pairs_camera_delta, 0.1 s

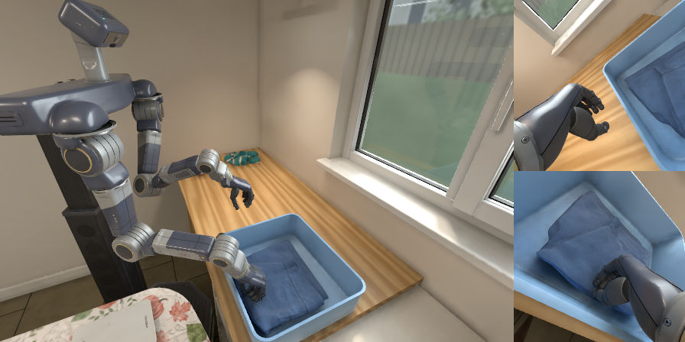R -31 399 781, -19 91 37, 89 0 45, 3, tips 15 37 125, 21 54 125, 4 55 125, -12 57 121, -28 59 109. L -58 136 937, 0 89 46, -91 19 -37, 25, tips 15 -27 125, 21 -67 125, 4 -67 125, -13 -67 122, -28 -70 109. Base. Camera 1542, 0 -89 -46

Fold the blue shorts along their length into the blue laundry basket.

R: position x=-3 y=+6 z=+3 rotation rx=+0.0 ry=-0.4 rz=+0.7 grip=+7 thumb thumb_x=+0 thumb_y=+0 thumb_z=-1 index index_x=+1 index_y=+9 index_z=+2 middle middle_x=-1 middle_y=+6 middle_z=+2 ring ring_x=-1 ring_y=+0 ring_z=+1 little little_x=+0 little_y=+0 little_z=+0 | L: position x=+1 y=+0 z=+0 rotation rx=+0.1 ry=+0.0 rz=+0.0 grip=-1 thumb thumb_x=+0 thumb_y=+0 thumb_z=+0 index index_x=+0 index_y=+1 index_z=+0 middle middle_x=+0 middle_y=+0 middle_z=+0 ring ring_x=+0 ring_y=+0 ring_z=+0 little little_x=+0 little_y=+0 little_z=+0 | base forward=+0 left=+0 turn_left=+0.0
